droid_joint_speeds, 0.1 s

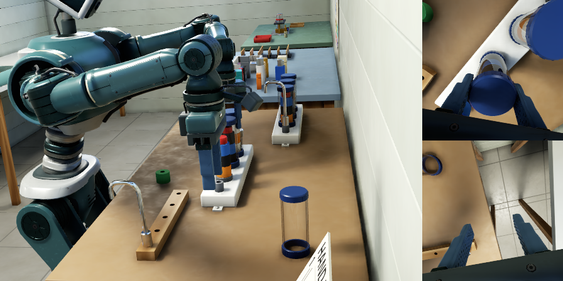R joints 103 61 -88 56 -92 104 -6, 502 -538 237, 2 0 -100, 1 -100 0, 58. L joints 101 22 -97 99 -80 85 -165, 429 40 155, 0 0 -100, 88 48 0, 55. Torso joints 416. Base. Camera 694 -1429 588, -20 93 -30, 98 18 -8

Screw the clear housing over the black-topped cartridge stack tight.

[0.01, 0.01, 0.00, 0.02, 0.00, 0.00, 0.01, 0.47, 0.00, 0.01, 0.00, 0.01, 0.00, 0.00, 0.01, 0.38, 0.000, 0.000, 0.000, 0.00]
